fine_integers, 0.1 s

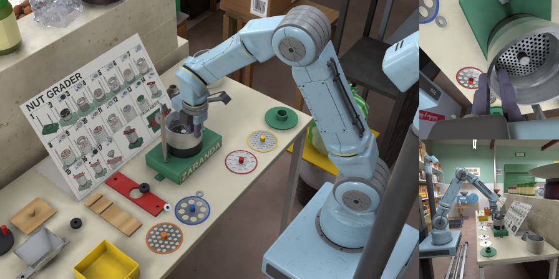R 503 87 131, 0 0 -100, 99 -14 0, 12. Base. Camera -158 844 1091, 45 -55 -70, -78 -63 0
50272,8669,13061,23716,20576,-4,1239,0,0,0

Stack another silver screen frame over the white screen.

50288,8661,13058,23733,20589,42,1300,1,-15,0
